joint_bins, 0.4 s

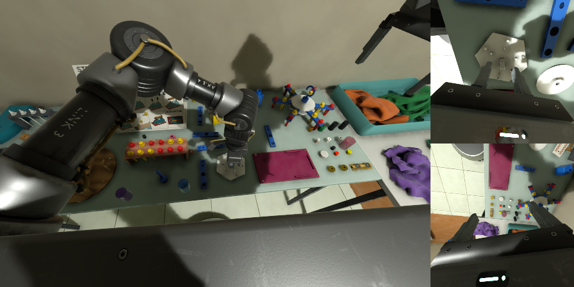R joints 161 45 -140 113 -82 43 -152, 409 -401 1242, 1 0 -100, 93 37 0, 110. L joints 97 -19 -118 91 -60 6 101, 399 -91 877, 0 0 -100, 99 -15 0, 44. Torso joints 765. Base. Camera 119 -5 1447, 54 -4 -84, -7 -100 0

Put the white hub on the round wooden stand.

128 129 129 129 128 128 129 255 109 128 127 116 122 115 117 101 129 128 128 128
